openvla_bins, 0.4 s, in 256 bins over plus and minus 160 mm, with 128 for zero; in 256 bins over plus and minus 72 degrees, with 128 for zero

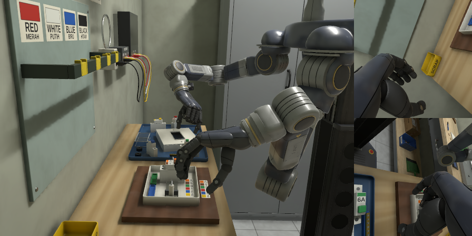R 39 38 1140, -24 97 1, 79 20 -57, 42, tips 15 8 125, 15 86 126, 6 43 74, -10 40 66, -22 39 60. L 43 129 614, -44 90 -4, 84 39 -38, 46, tips 15 -16 124, 21 -77 125, 4 -78 125, -12 -78 122, -27 -80 109. Base. Camera 483, 2 -96 -26

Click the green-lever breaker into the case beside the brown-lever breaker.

135 127 162 152 90 109 112 128 128 128 128 128 128 128 128 128 128 128 128 128 128 128 128 128 128 128 128 128 123 128 128 128 128 128 128 128 128 128 128 128 128 128 128 128 128 128 128
